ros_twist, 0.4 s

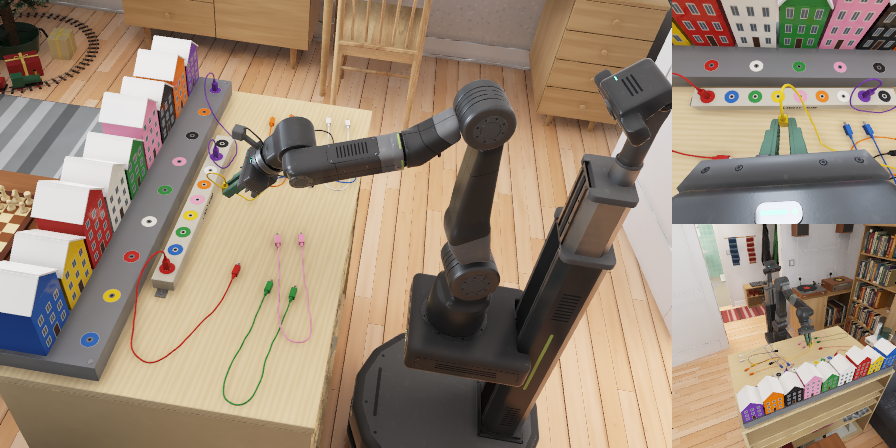R 620 23 992, 65 -6 -76, 4 -99 11, 12. Base. Camera 299 1066 1962, 6 -71 -70, -99 -15 7

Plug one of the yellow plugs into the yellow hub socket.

twist: {linear: {x: 0.167, y: 0.018, z: -0.116}, angular: {x: 0.21, y: 0.00, z: -0.07}}
gripper: {position: 0.000}
cmd_vel: {linear: {x: 0.000, y: 0.000}, angular: {z: 0.000}}
